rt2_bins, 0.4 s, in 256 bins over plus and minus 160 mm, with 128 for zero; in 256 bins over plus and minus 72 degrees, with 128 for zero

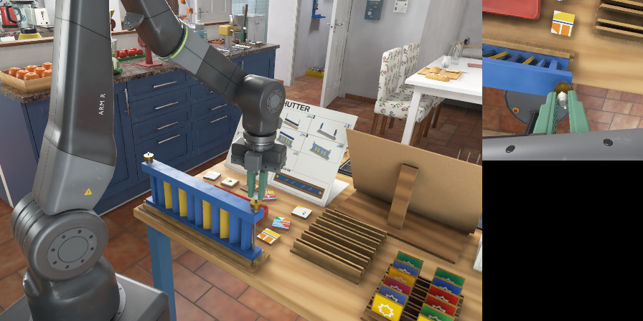R 399 -213 1002, 0 0 -100, 2 -100 0, 13. Base. Camera -245 -451 1429, 82 35 -45, 41 -91 3

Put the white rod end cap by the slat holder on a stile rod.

0 128 128 117 128 128 128 236 128 128 128
